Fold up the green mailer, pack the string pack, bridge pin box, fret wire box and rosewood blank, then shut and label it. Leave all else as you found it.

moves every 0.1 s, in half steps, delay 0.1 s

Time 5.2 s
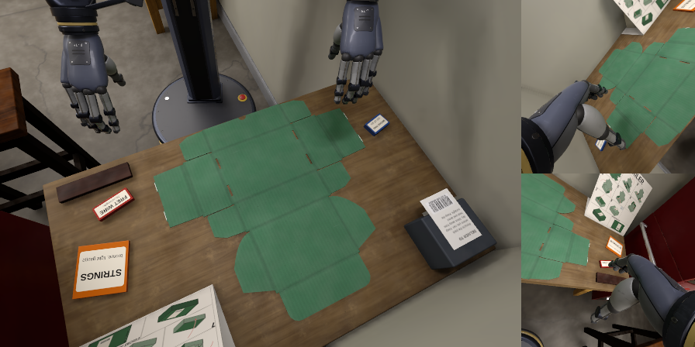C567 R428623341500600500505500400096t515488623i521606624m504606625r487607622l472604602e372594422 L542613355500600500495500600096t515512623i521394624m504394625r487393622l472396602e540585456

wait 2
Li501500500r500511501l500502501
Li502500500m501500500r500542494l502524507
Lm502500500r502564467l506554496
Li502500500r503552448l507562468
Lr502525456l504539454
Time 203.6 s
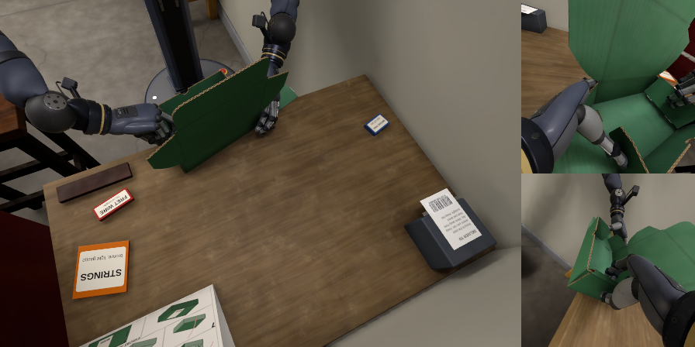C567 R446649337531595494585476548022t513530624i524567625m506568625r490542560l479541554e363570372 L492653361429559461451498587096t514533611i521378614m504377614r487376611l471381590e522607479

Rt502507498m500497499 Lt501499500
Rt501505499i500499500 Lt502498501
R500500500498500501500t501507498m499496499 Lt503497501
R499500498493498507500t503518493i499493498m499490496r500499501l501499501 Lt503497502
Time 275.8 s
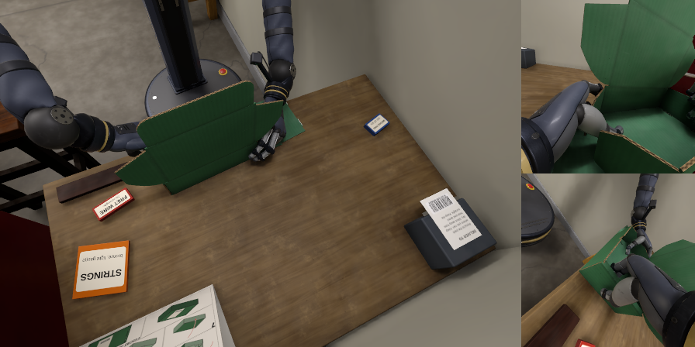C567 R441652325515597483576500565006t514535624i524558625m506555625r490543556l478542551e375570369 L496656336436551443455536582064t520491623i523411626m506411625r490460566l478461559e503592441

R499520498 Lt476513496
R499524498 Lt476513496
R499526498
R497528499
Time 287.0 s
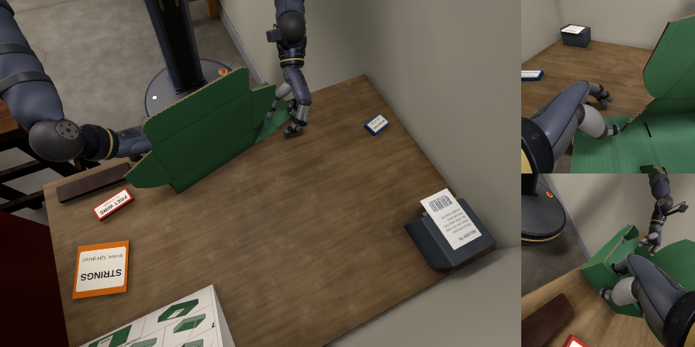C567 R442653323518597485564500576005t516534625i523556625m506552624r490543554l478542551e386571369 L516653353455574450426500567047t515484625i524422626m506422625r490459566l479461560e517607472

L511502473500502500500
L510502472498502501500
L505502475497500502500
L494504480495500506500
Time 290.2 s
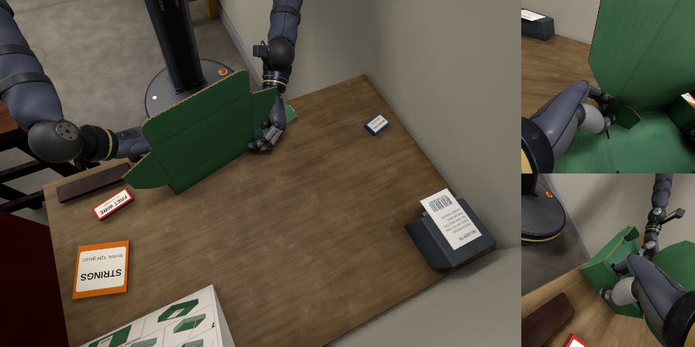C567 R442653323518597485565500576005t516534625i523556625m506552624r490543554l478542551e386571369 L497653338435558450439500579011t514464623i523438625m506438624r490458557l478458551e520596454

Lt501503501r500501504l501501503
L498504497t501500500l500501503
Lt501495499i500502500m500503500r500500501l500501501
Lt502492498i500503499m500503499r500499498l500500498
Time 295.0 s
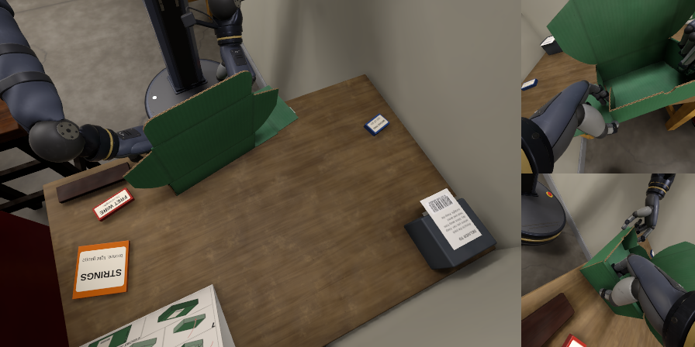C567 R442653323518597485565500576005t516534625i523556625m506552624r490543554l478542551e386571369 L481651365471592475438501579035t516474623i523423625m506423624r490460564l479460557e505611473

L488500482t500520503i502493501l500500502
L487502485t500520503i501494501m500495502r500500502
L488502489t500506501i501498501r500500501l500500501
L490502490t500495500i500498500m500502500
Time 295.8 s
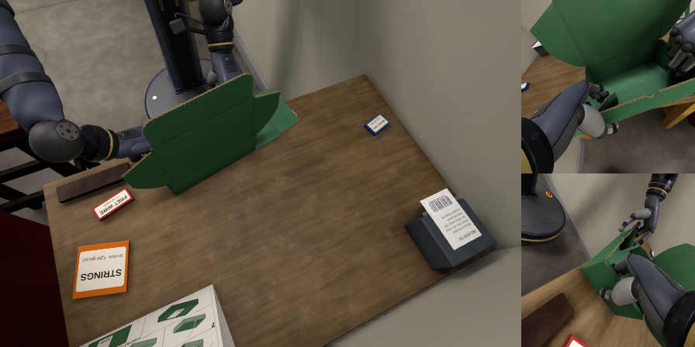C567 R442653323518597485565500576005t516534625i523556625m506552624r490543554l478542551e386571369 L475651361471593477440500580036t515476624i524424625m506427625r490460565l479461559e502610467

Lt502479492i499512498m500509497r500500497l501499498
L499502496t502489497i499509498m500507499r500500497l501499498
R498518504 Lt501502503i501501501m500502502l500500498
Lt501510504i501498501m500499502r499500497l500500498
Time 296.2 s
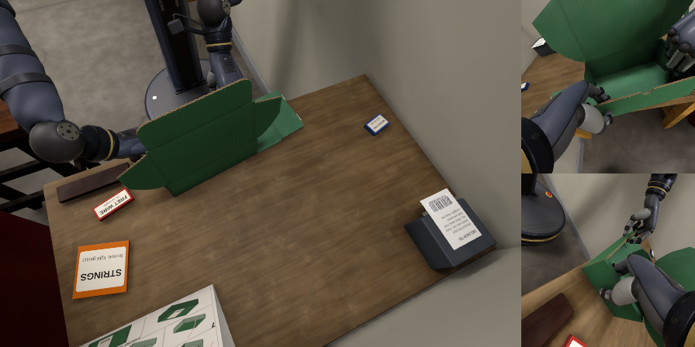C567 R442653323518597485565500576005t516534625i523557625m506552624r490543554l478542551e387571370 L475651361471593478440500580003t515456618i522438623m506438621r491460561l479460556e502610467

Lt501512504i501496501m500497501l500500498
Lt500506502i500499501m500499501r500499497l500499498
Lt499513502i501493501m500492502r500500507l500501505
Lt499508502i501495502m500494502
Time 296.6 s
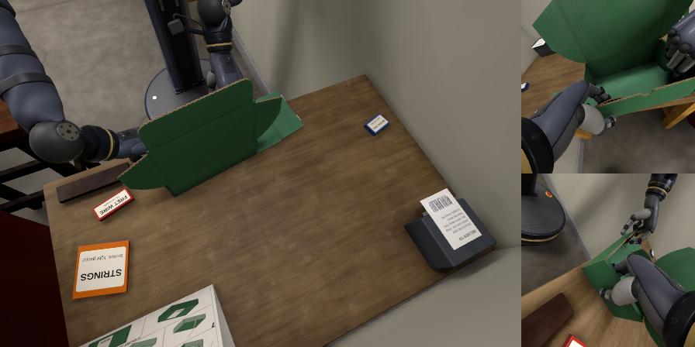C567 R442653323518597485565500576005t516534625i523557625m506552624r490543554l478542551e387571370 L475651360471593477440500580016t516467623i523434624m506436624r490460559l479460553e502610467

Lt500509501i501494501m500494501
Li500497500m500498500r500500504
Lr500499504l500500501
hold
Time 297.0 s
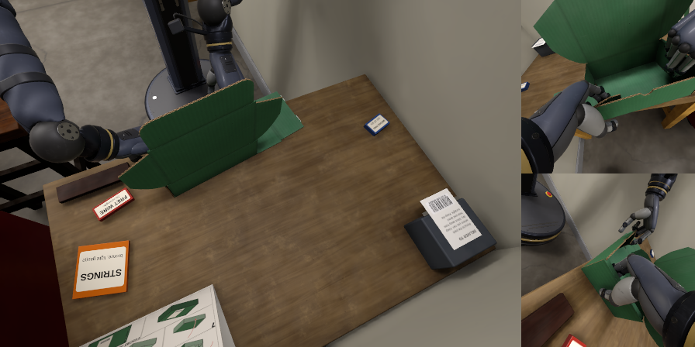C567 R442653323518597485565500576005t516534625i523557625m506552624r490543554l478542551e387571370 L475651361471593477439500580032t515476624i524428626m506430625r490460565l478461559e502610467

Li500501500
Li500502500
L498502494501502502500i500503500
hold
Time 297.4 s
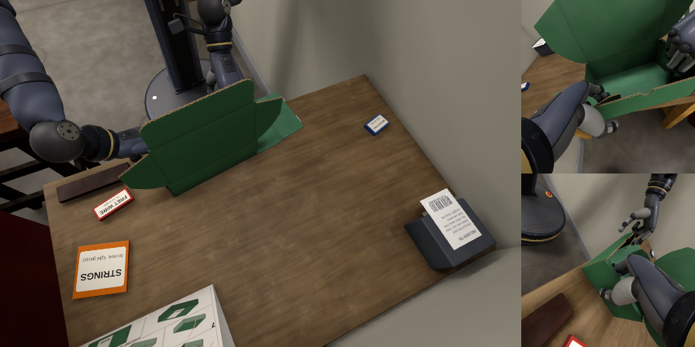C567 R442653323518597485565500576005t516534625i523557625m506552624r490543554l478542551e387571370 L475651361471593477439500579033t515477624i524427626m506430625r490460567l478461559e502610467

Li499503500
Rt500518493i499493497 Li499503500r499500501
Lr499500500
Li500503499
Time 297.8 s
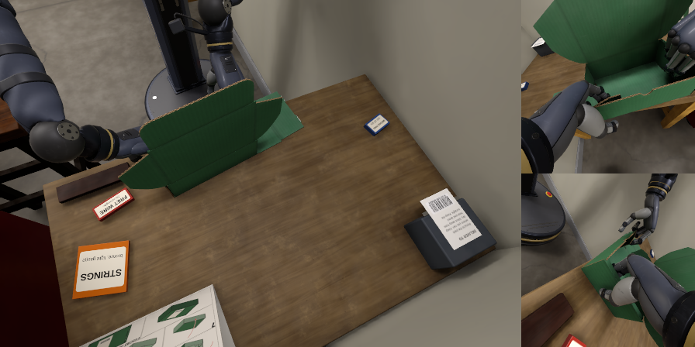C567 R442653323518597485565500576005t516534625i523557625m506552624r490543554l478542551e387571370 L475651361470593477440500580032t515477624i523429626m506430625r490460567l478461559e502610467

hold
L498500494500504500500t500503500i500499499m500497500
L503496491500510500500i500497500r501499500
L506490488500512500500t500506500i500493500m500494500
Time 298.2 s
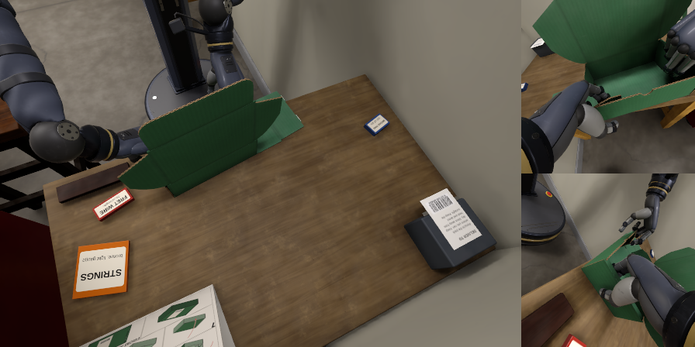C567 R442653323518597485565500576005t516534624i523557624m506552624r490543554l478542551e387571370 L475651360470593478441500581034t515478624i523429625m506428625r489460566l478461559e503610467

L511490488502512499500i500494500m500496500
L514494493502510499500t500505500i500493500m500495500
L515498497i500495500
L517500500t500504500i500494500m500496500
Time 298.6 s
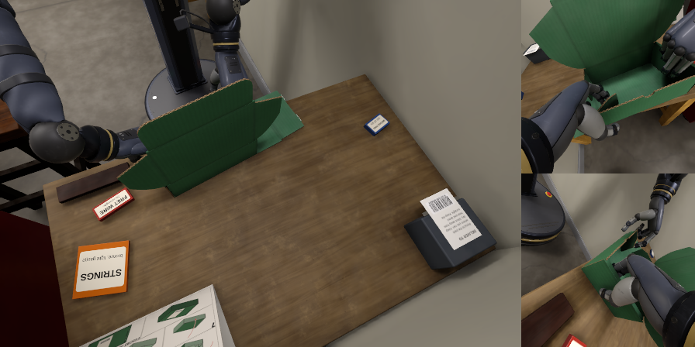C567 R442653323518597485565500576005t516534624i523556624m506552624r490543554l478542551e387571370 L477649359469593481448500585047t515484624i523421625m506422625r490459567l478461559e507608466

L519500499r500501500
L522500500t500504500i500499500m500497500
L523500501
L522502504t500507500i500496500m500493500
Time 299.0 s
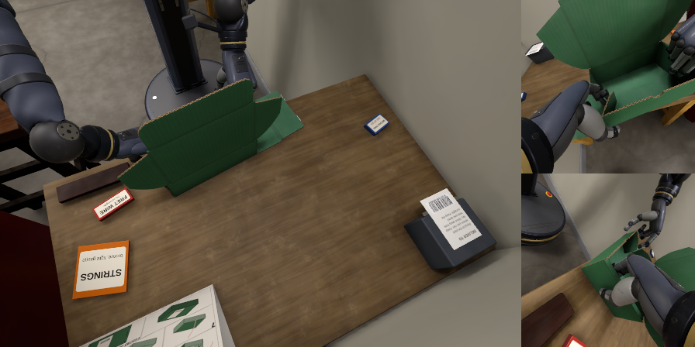C567 R442653323518597485565500576005t516534624i523556624m506552624r490543554l478542551e387571370 L481648360469593481448500585055t515488624i523417625m506419625r490460567l478461559e509608467

L522502507t500507500i500495500
Rt499518494 L521502510501500497500t500505500
L521502512501500494500m500498500
L520502515503498493500
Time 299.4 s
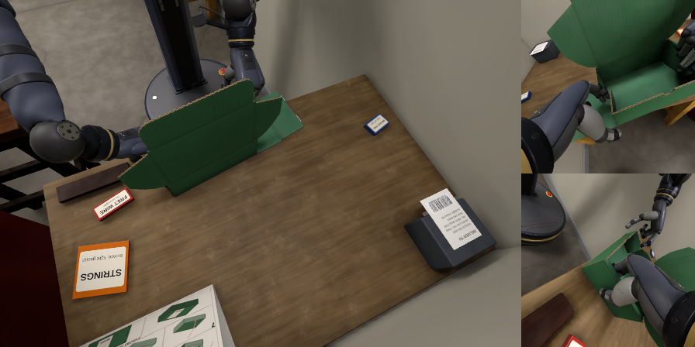C567 R442653323518597485565500576005t516534624i523556624m506552624r490543554l478542551e387571370 L486648362470593481448501585066t515494624i523412625m506413625r490460567l478461559e512608469

L518502519502498492500
L511496516500498493500t500494500i500506500m500505500
L504490512497498495500
L498472508493498497500t500494500m500505500
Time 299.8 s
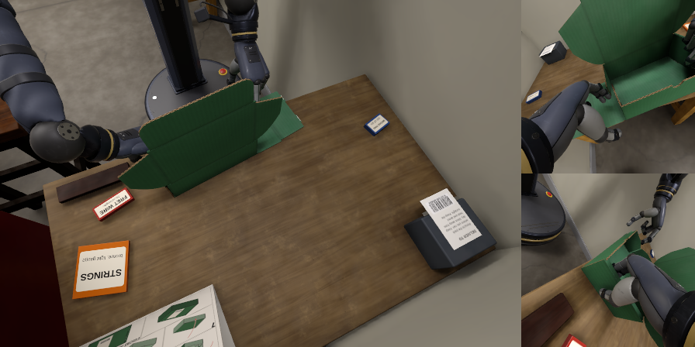C567 R442653323518597485565500576005t516534624i523556624m506552624r490543554l478542551e387571370 L489647366475595480446504584062t515492624i523415625m506414625r490460567l478461559e514608473

L493450507488496501500m500501500r500500499e509502516
L493432505487496502500t501488499i500506500m500506499r500499498l501500499
L497426502487496499500t500496500i500505500m500505500r500500499l501500500
L498424494489498498500t500496500i500505500m500505500
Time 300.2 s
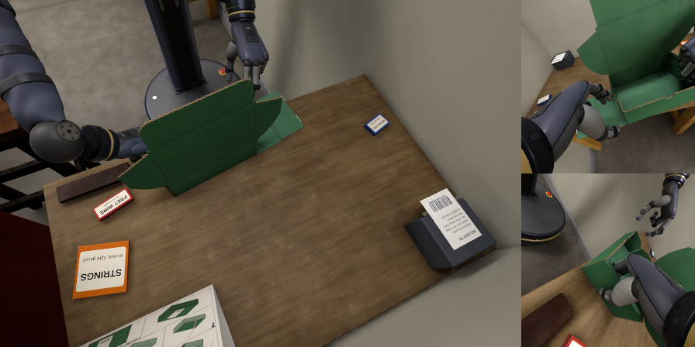C567 R442653323518597485565500576005t516534624i523556624m506552624r490543554l478542551e387571370 L488635368476593471444511582048t515483624i523421625m506420625r490460565l479461559e515609476

L499426481492500498500t500498500m500501500l500500501
L502424467493500497500t501484497i500508499m500507498r500500498l500500499
L507424457494500495500t500498500i500501500m500502500r499500500l500500501e507476447
L507420444494502495500t501490498i500507499m500507499r500499499l500500499e524458432
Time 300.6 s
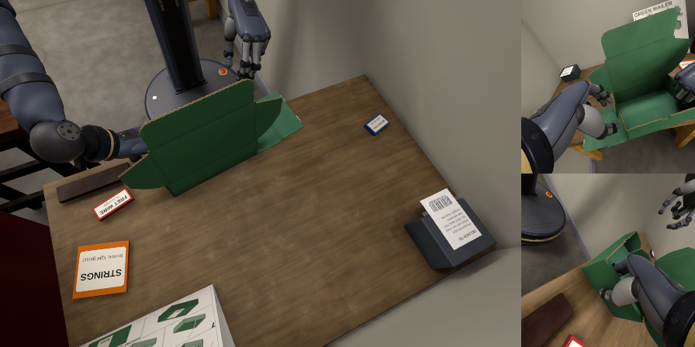C567 R442653323518597485565500576005t516534624i523556624m506552624r490543554l478542551e387571370 L488618363478591464444518581033t516474623i523427625m506426624r490460565l479461559e516607472

L511418432495502493500t499508502i500497501m500498502r500500502l500500501e529444422
L515414419494502492500m500498500r500500501e516442418
L516412411493502493500m500497501e502440418
L517410401493504493500t500504500
